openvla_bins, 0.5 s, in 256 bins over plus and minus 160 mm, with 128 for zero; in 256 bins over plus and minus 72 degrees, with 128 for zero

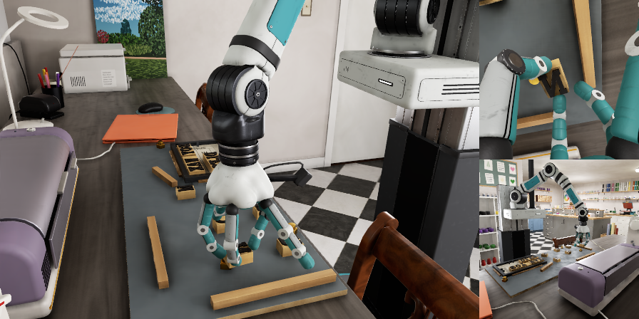R 1 143 614, 2 95 31, -76 22 -62, 40, tips 0 -27 147, 109 -35 133, 16 22 146, -17 25 147, -106 -34 136. Base. Camera 436, 1 -93 -37

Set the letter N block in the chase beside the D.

113 85 204 129 187 152 41 128 128 128 128 128 128 128 128 128 128 128 128 128 128 128 128 128 128
